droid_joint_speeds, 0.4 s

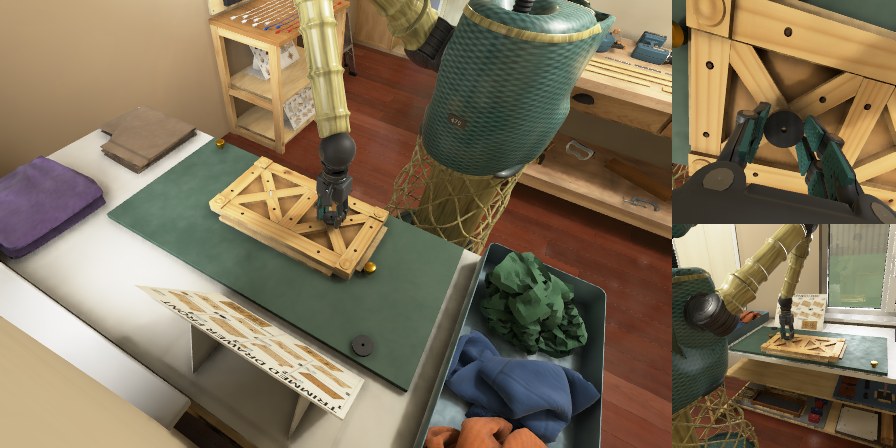R joints 132 16 28 120 -62 -35 53, 613 -96 85, 0 0 -100, 21 -98 0, 46. Torso joints 615. Base. Camera 1118 338 825, -50 -41 -76, -69 72 7

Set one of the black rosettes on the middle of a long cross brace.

[-0.05, -0.05, -0.04, -0.02, -0.04, 0.07, 0.03, 0.67, 0.000, 0.000, 0.000, 0.000]
